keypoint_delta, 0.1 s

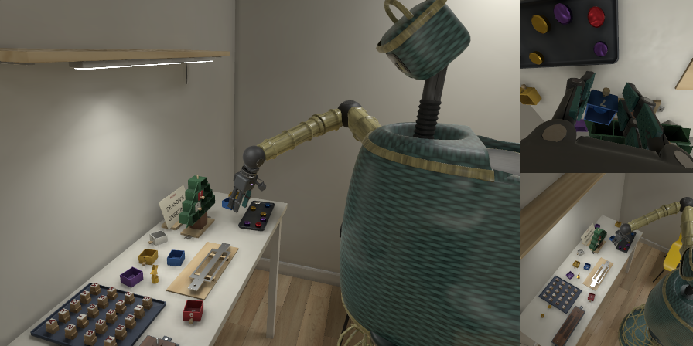R -69 614 1310, -26 95 18, -56 1 -83, 47. Base. Camera 722, 1 34 94, 100 -3 0

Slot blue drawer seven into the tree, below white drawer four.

R488501454488501490505500490 B500500500
